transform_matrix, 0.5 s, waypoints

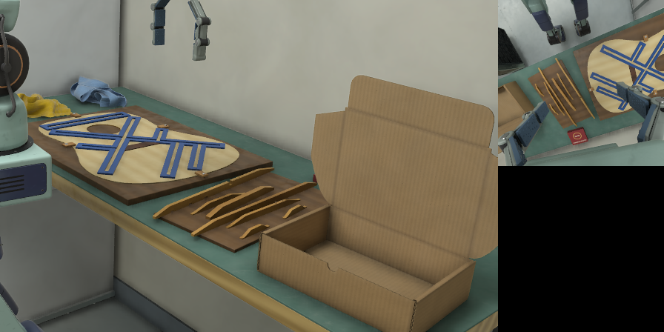R 431 28 315, 0 0 -100, 0 100 0, 138. Base. Camera -407 -1232 633, 60 72 -34, 78 -62 8
matrix: -1.000 0.000 -0.001 0.431 0.000 1.000 -0.001 0.028 0.001 -0.001 -1.000 0.315; gripper: 0.138
base: 0.000 0.000 0.000

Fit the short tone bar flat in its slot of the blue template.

matrix: -0.999 -0.050 -0.001 0.442 -0.050 0.999 -0.001 0.008 0.001 -0.001 -1.000 0.284; gripper: 0.078
